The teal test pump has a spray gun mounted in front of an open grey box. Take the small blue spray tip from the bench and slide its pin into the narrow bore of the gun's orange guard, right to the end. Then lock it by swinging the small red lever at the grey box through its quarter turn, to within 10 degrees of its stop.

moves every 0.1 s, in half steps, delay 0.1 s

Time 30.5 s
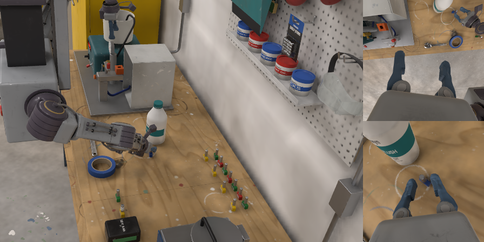C534 R497779607539563567587500450026e469705524 L449676657512599501495502400072e414612603

R506510511
hold
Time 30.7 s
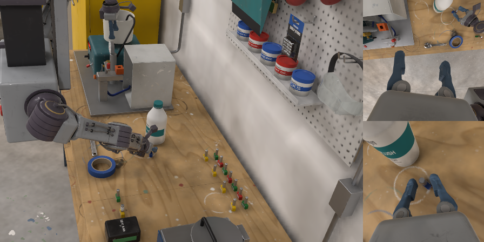C534 R498780608539563567587500450026e467706525 L449676657512599501495501400072e414612603

R501502504
hold
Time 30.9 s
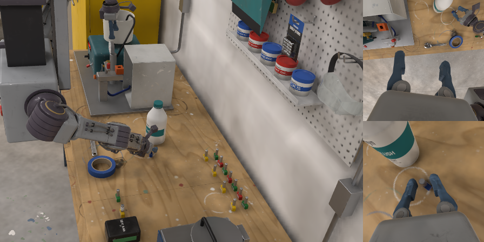C534 R498781608539563567587500450026e467706526 L449676657512599501495501400072e414612603

hold
hold
